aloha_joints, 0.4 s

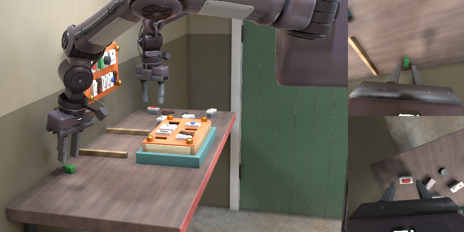R joints 103 40 -125 72 -67 17 48, 576 -323 54, 0 0 -100, -97 25 0, 54. L joints 103 35 -125 79 -52 9 119, 619 223 49, 23 -7 -97, 32 95 0, 29. Torso joints 750. Base. Camera 98 1119 432, 26 -92 -28, -96 -26 -3
[1.796, 0.606, -2.177, 1.387, -0.911, 0.149, 2.076, 0.27, 1.802, 0.691, -2.181, 1.259, -1.175, 0.304, 0.831, 0.49, 0.750, 0.000, 0.000, 0.000]

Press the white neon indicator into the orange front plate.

[1.797, 0.606, -2.177, 1.388, -0.912, 0.149, 2.076, 0.27, 1.786, 0.687, -2.179, 1.249, -1.166, 0.300, 0.838, 0.49, 0.750, 0.000, 0.000, 0.000]
